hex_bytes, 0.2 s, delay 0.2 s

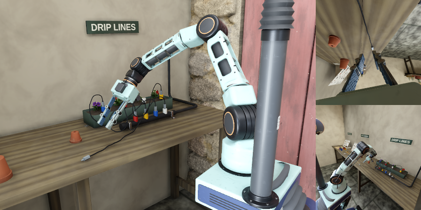R -221 351 1016, -50 73 -46, 82 22 -53, 32. Base. Camera 471, -1 27 96, 100 2 0

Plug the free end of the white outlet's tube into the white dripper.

7E97FE9847657EF89AC3B800800800
